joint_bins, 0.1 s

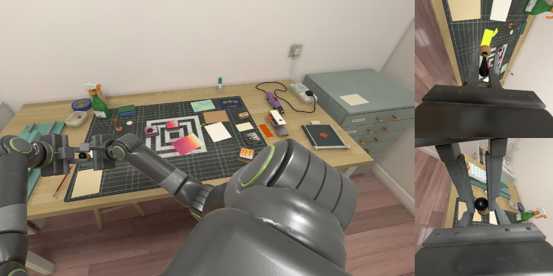R joints 24 12 88 30 -50 -62, 703 -212 236, 84 31 -45, 55 -56 62, 46. L joints 65 -18 37 27 -67 64, 677 -196 270, 23 -61 -76, 55 -56 62, 21. Torso joints 809. Camera 104 -70 764, 40 -59 -69, -82 -57 0

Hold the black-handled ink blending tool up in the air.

123 131 139 128 123 132 107 128 128 128 128 128 128 1 128
